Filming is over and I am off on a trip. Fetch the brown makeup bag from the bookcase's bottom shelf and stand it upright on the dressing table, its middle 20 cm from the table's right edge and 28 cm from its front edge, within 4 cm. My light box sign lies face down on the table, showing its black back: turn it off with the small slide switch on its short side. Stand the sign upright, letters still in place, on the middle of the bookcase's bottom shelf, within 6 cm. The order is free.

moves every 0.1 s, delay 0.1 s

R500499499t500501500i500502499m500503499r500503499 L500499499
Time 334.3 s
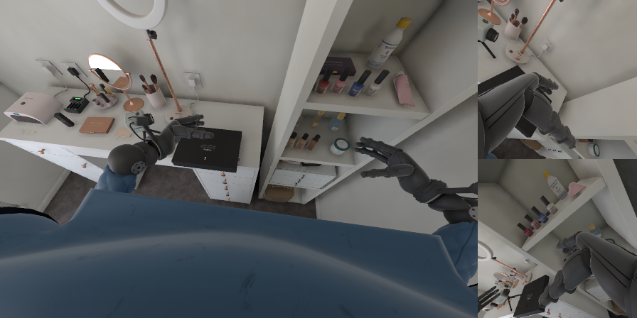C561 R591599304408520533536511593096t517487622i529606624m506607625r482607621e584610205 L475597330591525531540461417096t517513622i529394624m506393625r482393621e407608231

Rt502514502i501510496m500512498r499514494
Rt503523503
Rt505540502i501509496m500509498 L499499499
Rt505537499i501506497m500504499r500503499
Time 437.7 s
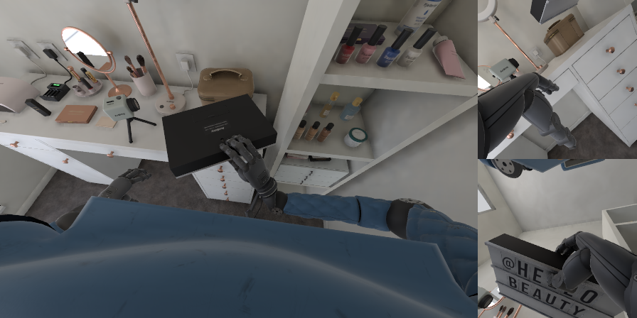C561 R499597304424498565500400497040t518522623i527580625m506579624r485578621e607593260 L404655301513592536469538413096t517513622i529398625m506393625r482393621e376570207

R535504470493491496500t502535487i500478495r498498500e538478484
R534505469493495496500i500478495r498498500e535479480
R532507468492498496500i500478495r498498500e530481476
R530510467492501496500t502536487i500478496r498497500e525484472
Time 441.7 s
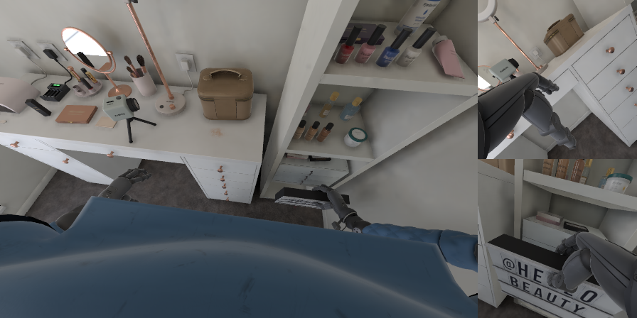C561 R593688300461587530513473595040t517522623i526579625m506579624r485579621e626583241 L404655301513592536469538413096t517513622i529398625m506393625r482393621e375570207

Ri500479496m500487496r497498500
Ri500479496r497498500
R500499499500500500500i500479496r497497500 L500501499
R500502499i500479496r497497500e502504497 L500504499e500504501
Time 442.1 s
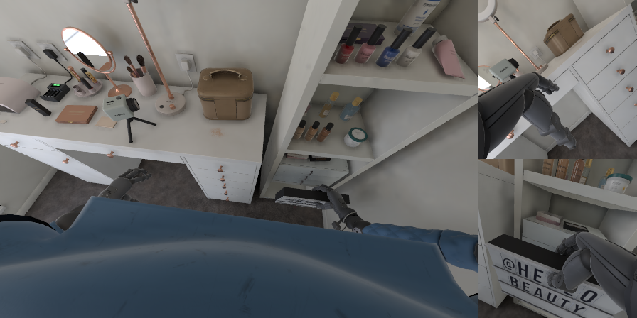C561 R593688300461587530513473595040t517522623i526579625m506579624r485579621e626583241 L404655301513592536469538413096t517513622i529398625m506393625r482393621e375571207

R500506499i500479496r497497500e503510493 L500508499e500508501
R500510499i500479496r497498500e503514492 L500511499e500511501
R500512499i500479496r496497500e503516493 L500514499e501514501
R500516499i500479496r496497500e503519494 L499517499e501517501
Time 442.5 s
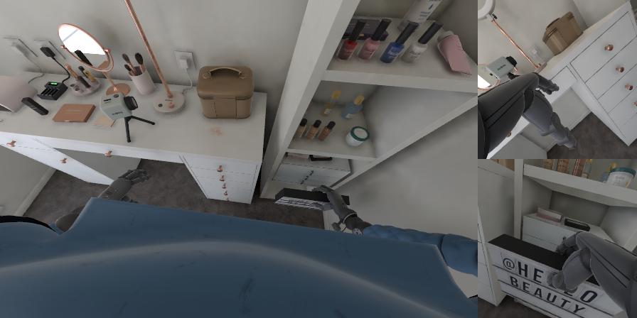C561 R593688298461587529513474596040t518522623i526579625m506578624r485579621e626585237 L404655300513592536469538413096t517513622i529398625m506393625r482393621e376571207

R501519499500500500500i500479496r496497500e502522494 L499521499499500500500e502519502
R501522499i500479496r496497500e500524495 L500524499e502521503
R500523499i500479496r496497499e499525497 L500525500e503522504
R499522499i500479496r496497499e500524498 L500523499e502521503
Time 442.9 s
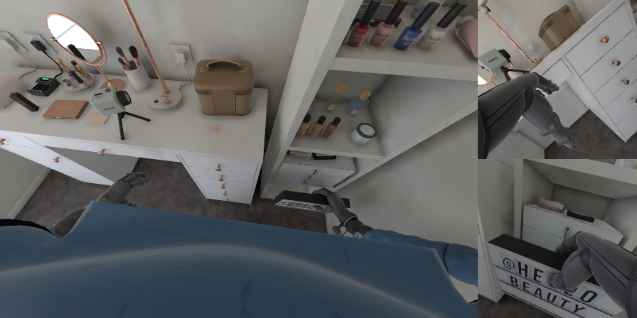C561 R593690295461587529513474596040t518522623i526579625m506578624r485578622e626587232 L403656296513593535469537413096t517513622i529398625m506393625r482393621e376571205

R500520500i500479496r496498500e501522498 L500521499e502520503
R501518499i500479496r496498500e502521498 L500520499e502519503
R501516499i500479496r496498500e503519498 L500518500e502517502
R500516499i500479496r496498500e503519498 L499518500e502517503
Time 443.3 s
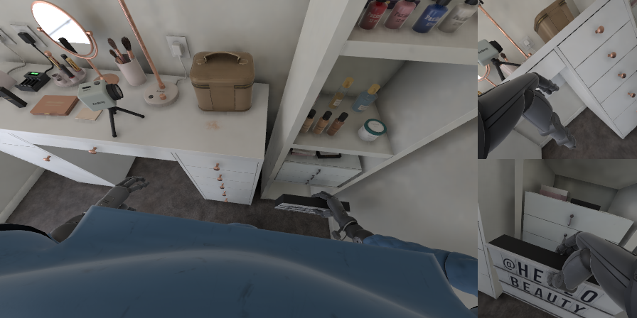C561 R592690291461587529513474596040t518522623i526579625m506578624r485579621e625587228 L403657293513593535469537413096t517513622i529398625m506393625r482393621e376570202

R500518499i500479496r496498500e502520499 L500520499e502518503
R500518498500500500500i500479496r496498500e502520499 L500520498e502517503
R500516500i500479496r496498500e503518499 L500518499e502516503
R500518499i500479496r496498500e502520500 L500519499e502517503
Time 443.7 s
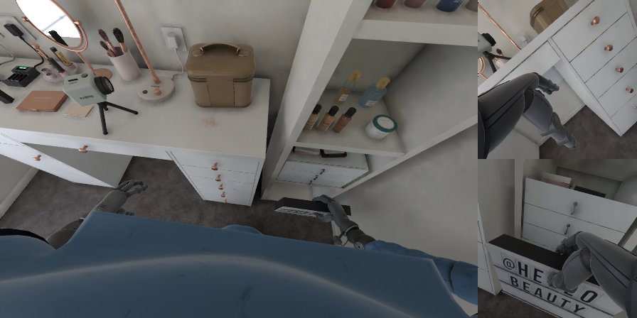C561 R592690287461587529513475596040t518522623i526579625m506578624r485579621e626587224 L402657288513593535469537413096t517513622i529398625m506393625r482393621e377568199

R500518499i500479496r496498500e502520500 L500520499e502518503
R500518499i500479496r496498500e502520500 L499520500e503518504
R500517500i500479496r496498500e502519500 L499519500e502517503
R500517499i500479496r496498500e502519500 L499519499e502517503
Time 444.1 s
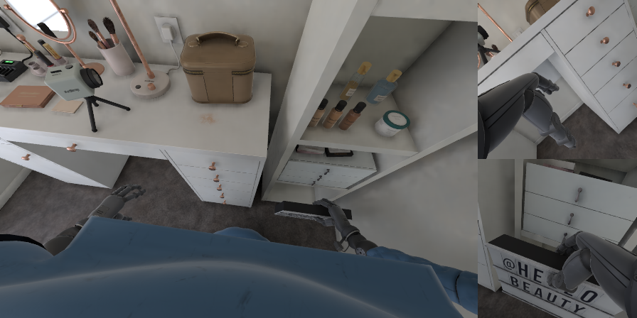C562 R591690282461587529513475596040t518522623i526579625m506578624r485579621e625587219 L402656284513593535469537413096t517513622i529398625m506393625r482393621e377567196

R500516499i500479496r496498500e503518500 L500518499e502516503
R500518499i500479496r496498500e502519500 L500519499e502517504
R500519500i500479496r496498500e501521501 L500521499e503518504
R500518499i500479496r496498500e502519501 L500520499e503518504
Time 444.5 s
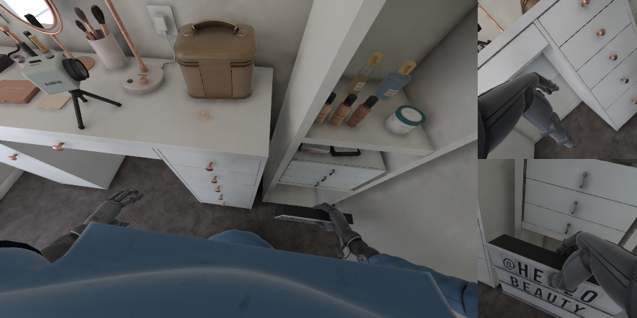C562 R590689277461588529513475596040t518522623i526579625m506578624r485579621e625587215 L401656279513593535469537413096t517513622i529398625m506393625r482393621e378565192

R500517499i500479496r496498500e502519501 L500519500e503517504
R501516499i500479496r496498500e502518500 L500518500e502516504
R500517500i500479496r496498500e502519501 L499519500e502516505
R500519500i500479496r496498500e501520501 L500521499e503518505
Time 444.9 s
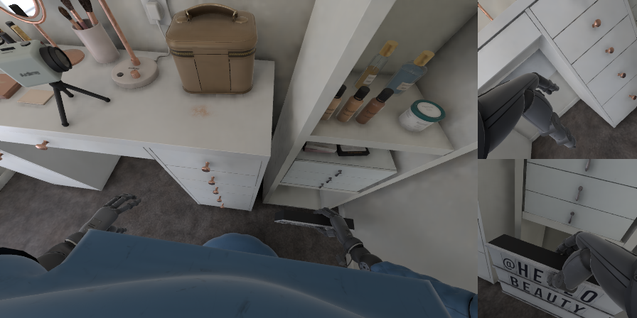C562 R590688272461587529513475596040t518522623i526579625m506578624r485579621e625586210 L400655274513593535469537413096t517513622i529398625m506393625r482393621e378562189

R500518499t506537486i500479496r496498500e501520501 L500520499e503518505
R500516499i500479496r496498500e502518501 L500518499e503516504
R501516500i500479496r496498500e502518501 L500518500e503516505
R500517500i500479496r496498500e501519501 L500519500e503517505
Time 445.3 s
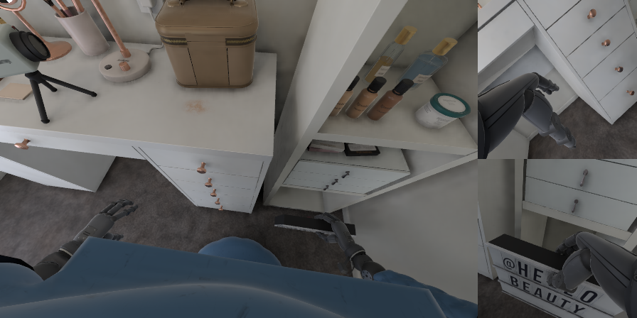C562 R589688267461587529513475596040t518522623i526579625m506578624r485578621e625585205 L400654268513593535469537413096t517513622i529398625m506393625r482393621e379560185

R500517500i500479496r496498500e501519501 L499519500e503517505
R500517500i501479496r496498500e501520501 L499519499e503517505
R500518500i501479496r496498500e501520500 L500519500e503517506
R500516500i501479496r496498500e502519500 L500518500e503516505
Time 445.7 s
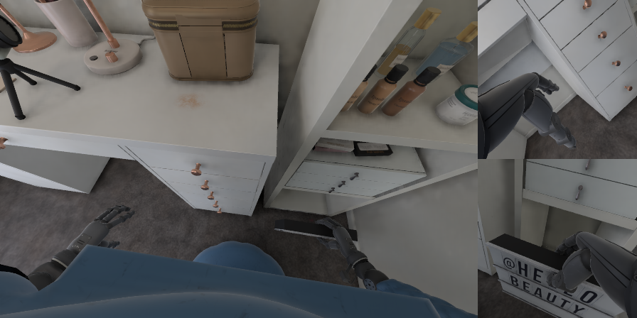C562 R588687261461587529513475596040t518522623i526579625m506578624r485578621e624584200 L399653262513593535469537413096t517513622i529398625m506393625r482393621e380557182

R500512500i501479496r496498500e503516499 L500515500e503514505
R501508500t504537486i501479496r496498500e502512498 L500511499e503511503
R501505500501500500500i501479496r496498500e499510498 L500507500501500500500e502508502
R500501501i501479496r496498500e497507498 L500504500e501505502
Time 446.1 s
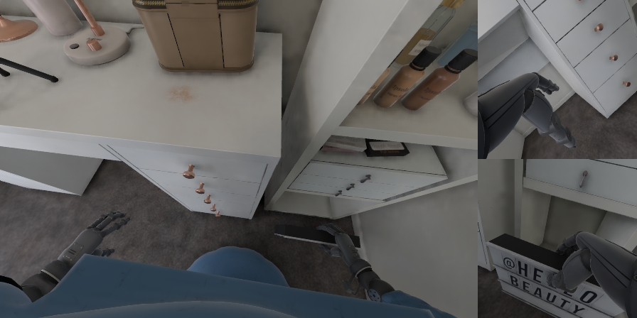C562 R588684256461587529513475596040t518522623i526579625m506578624r485578621e624581193 L398651257513593535469537413096t517513622i529398625m506393625r482393621e381553178

Ri501479496r496498500 Le501503500
Ri501479496r496498500
Ri501479496r496498500
Ri501479496r496498500
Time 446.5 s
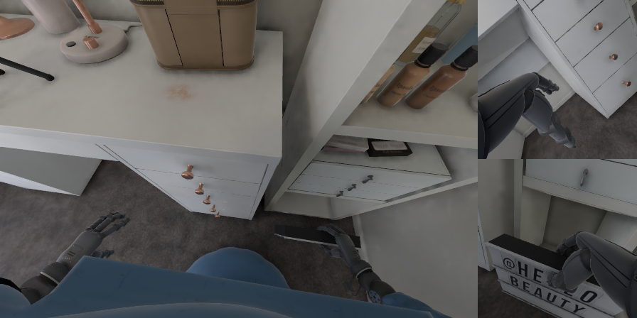C562 R587684256461587529513474596040t518522623i526579625m506578624r485578621e624581193 L398651257513592536469538413096t517513622i529398625m506393625r482393621e381554177

R500498499501500500500i501479496r496498500
Ri501479496r496498500
Ri501479496r496498500
Ri501479496r496498500
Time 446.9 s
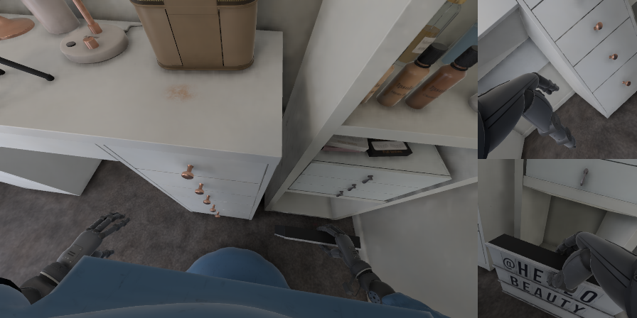C562 R587684256461587529513474596040t518522623i526579625m506578624r485578621e623581193 L398651257513593536469538413096t517513622i529398625m506393625r482393621e381554177

Ri501479496r496498500
Ri501479496r496498500
Ri501479496r496498500
Ri501479496r496498500
Ri501479496r496498500
Ri501479496r496498500
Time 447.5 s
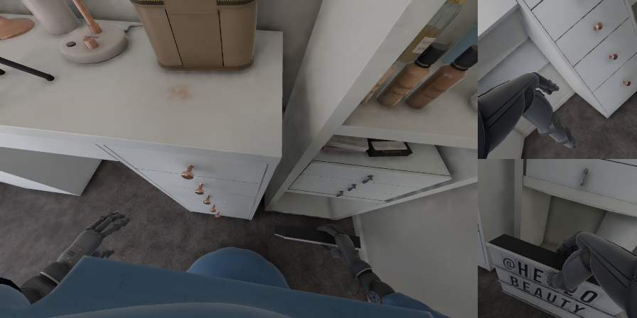C562 R587684256461587529513474596040t518522623i526579625m506578624r485578621e623581193 L398651257513593536469538413096t517513622i529398625m506393625r482393621e381554177

Ri501479496r496498500
Ri501479496r496498500
Ri501479496r496498500
Ri501479496r496498500
Ri501479496r496497500
Ri501479496r496497499
Ri501479496r496497499
Ri501479496r496498500
Ri501479496r496498500
Ri501479496r496498500
Ri501479496r496498500
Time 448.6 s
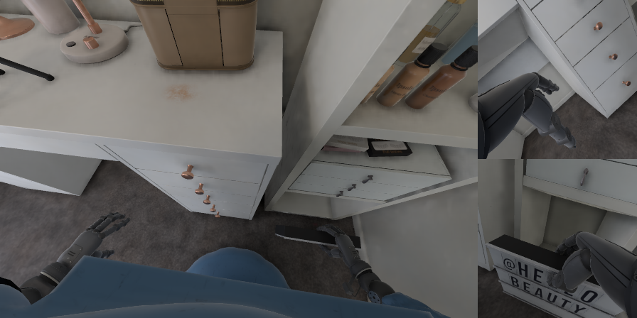C562 R587684256461587529513474596040t518522623i526579625m506578624r485578621e623581193 L398651257513593536469538413096t517513622i529398625m506393625r482393621e381554177

Ri501479496r496498500
Ri501479496r496498500
Ri501479496r496498500
Ri501479496r496498500
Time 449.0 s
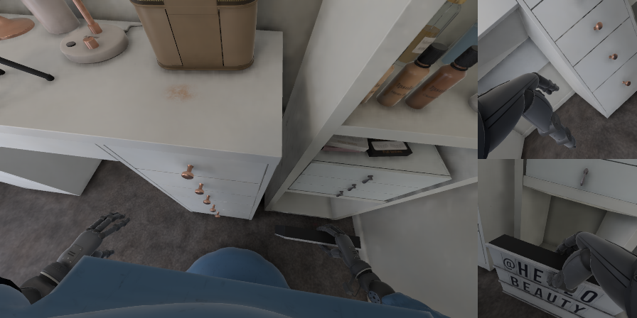C562 R587684256461587529513474596040t518522623i526579625m506578624r485579621e623581193 L398651257513593536469538413096t517513622i529398625m506393625r482393621e381554177

Ri501479496r496498500
Ri501479496r496498500
Ri501479496r496498500
Ri501479496r496498500
